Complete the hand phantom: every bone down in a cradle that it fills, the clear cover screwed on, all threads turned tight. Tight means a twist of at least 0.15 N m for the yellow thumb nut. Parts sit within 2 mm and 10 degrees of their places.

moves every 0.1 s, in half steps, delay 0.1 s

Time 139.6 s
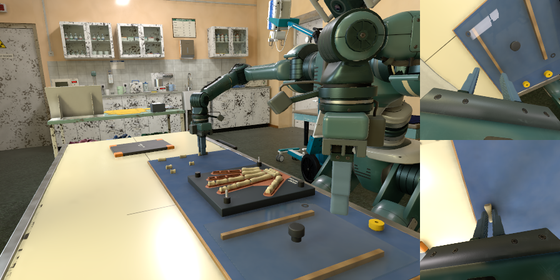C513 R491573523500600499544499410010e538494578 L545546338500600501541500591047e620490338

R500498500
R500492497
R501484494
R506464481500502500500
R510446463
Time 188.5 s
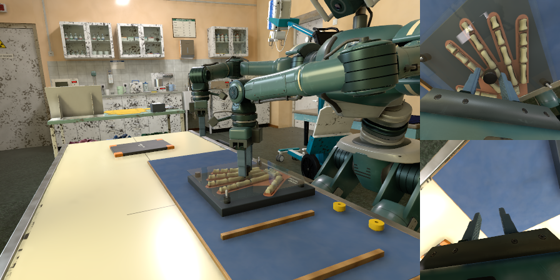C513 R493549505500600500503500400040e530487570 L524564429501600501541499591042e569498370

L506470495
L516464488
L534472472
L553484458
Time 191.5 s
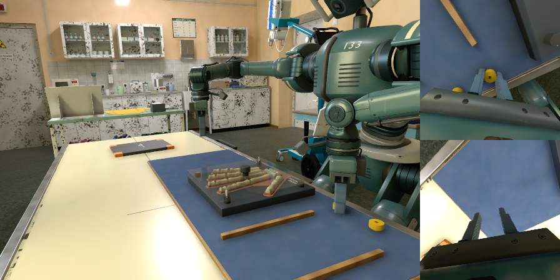C513 R493549505500600500503500400040e530487570 L572575392501600501538499592025e620500338

L500494500
L500484500
L500462503
L494442509
L486432528
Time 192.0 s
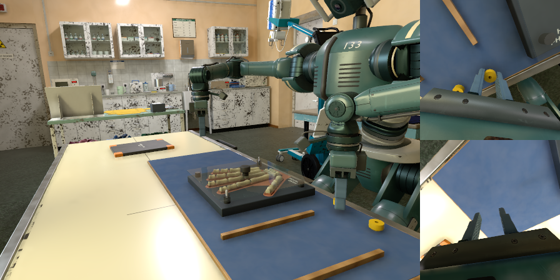C513 R493549505500600500503500400040e530487570 L572571392501600501538499592025e621499338

L477434552
L464454576
L455476593e383492540
L450490604e376496555
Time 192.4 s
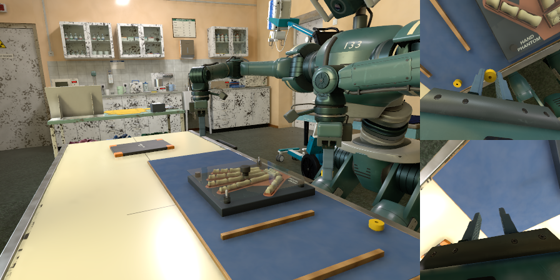C513 R493549505500600500502500400040e530487570 L567557403501600501538499592025e608495341

L450496607e379502572
L450500610e391508578
L450502610e401506588
L448502608
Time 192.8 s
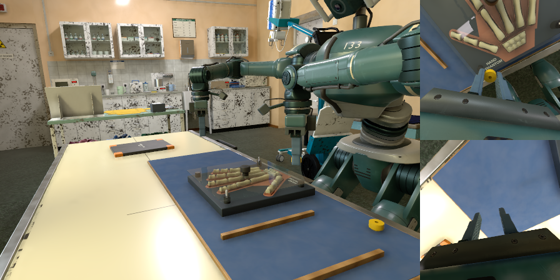C513 R493549505500600500503500400040e530487570 L556556426502600500538499592025e581495356

L448500608
L450498604
L456500595
L465502573
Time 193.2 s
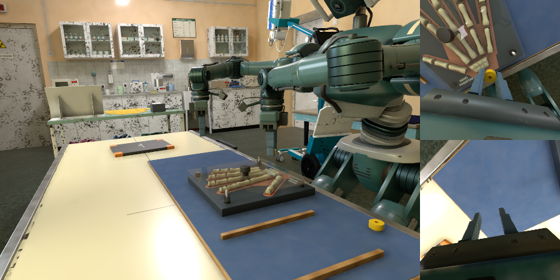C513 R493549505500600500503500400040e530487570 L543556452502600500538499592025e562496383

L475502551
L485504526
L494510509
L498516501
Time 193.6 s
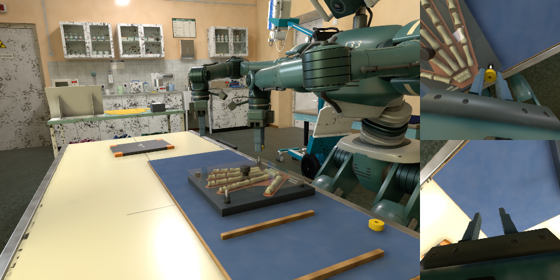C513 R493549505500600500503500400040e530487570 L539557462501600500538499592025e559497390

L500518500
L499514498
L499508498
L500504500
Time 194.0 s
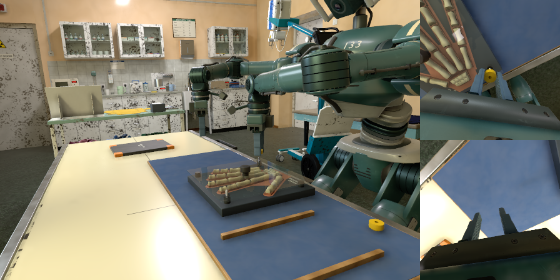C513 R493549505500600500503500400040e530487570 L539560462501600500538499592025e559499390

hold
hold
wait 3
L503502500
L503506500
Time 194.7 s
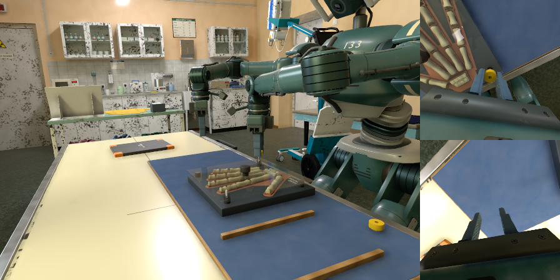C513 R493549505500600500502500400040e530487570 L539560462501600500538499592025e559499390

L501508502
L500506500
L500506500
L500508500
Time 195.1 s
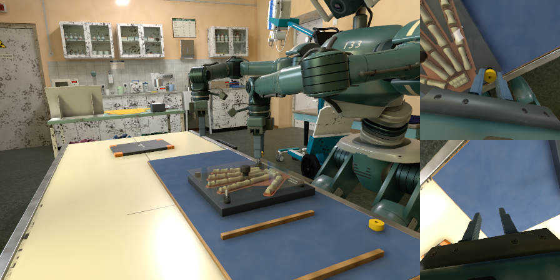C513 R493549505500600500502500400040e530487570 L539562462501600500538499592025e559499390

L500510500
L500510500
L500506500
hold
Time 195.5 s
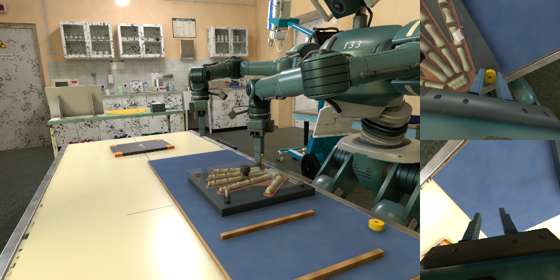C513 R493549505500600500503500400040e530487570 L539564462501600500538499592025e559501390

hold
L500500500502500499512
hold
hold
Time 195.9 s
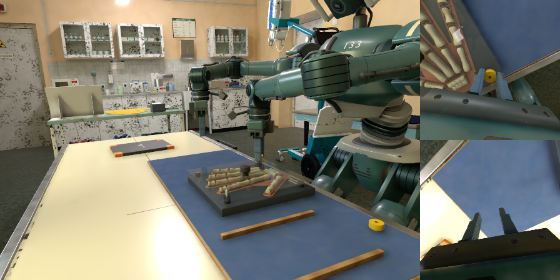C513 R493549505500600500503500400040e530487570 L539564462501600501538499592033e559501390

L500500500
L500496500
L500490500
L502478496
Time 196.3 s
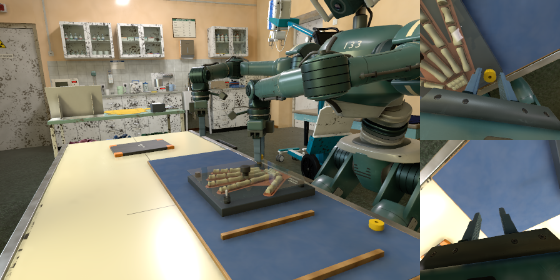C513 R493549505500600500503500400040e530487570 L539564462502600501538498592037e559501390

L504464489498496501500
L513462470500486500506
L522476446500474500500
L533490423500462500500
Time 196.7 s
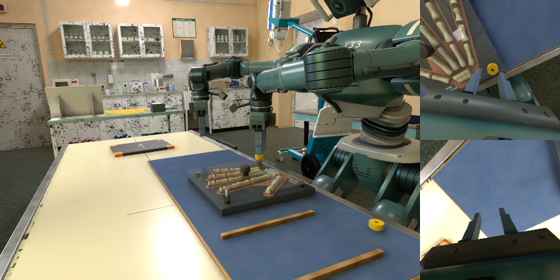C513 R493549505500600500503500400040e530487570 L541557459501600501534499594037e560497387

L542496406500452500500
L547500395500448500500
L549502391499448498500
L549502391499446498500
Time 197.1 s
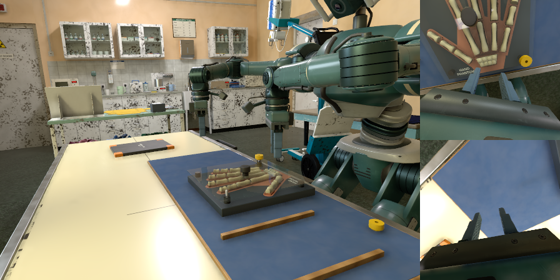C513 R493549505500600500503500400040e530487570 L549556440500600501501499600043e571496367

L549500391499446498500e599490412
L550500390499446498500
L550500390499446498500
L549502391499446498500
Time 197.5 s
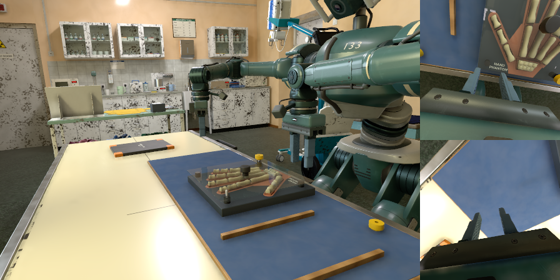C513 R493549505500600500502500400040e530488570 L560556416501600501461499592043e593495348

L549504391500448500500
L549510391500448500500
L549520391499446498500
L544532402499452498500
